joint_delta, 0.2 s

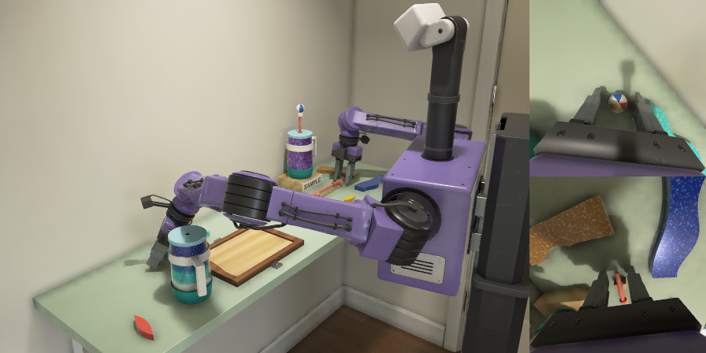R joints 146 99 40 109 -55 -112 -26, 423 -468 25, 9 8 -99, -97 23 -7, 34. L joints 111 32 55 81 58 74 62, 678 248 24, 46 26 -85, 48 -88 0, 56. Torso joints 565. Base. Camera -101 1101 659, 44 -82 -36, -89 -46 -3

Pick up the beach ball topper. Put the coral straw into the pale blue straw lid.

R501506502503495501499466 L500500500500500500500460
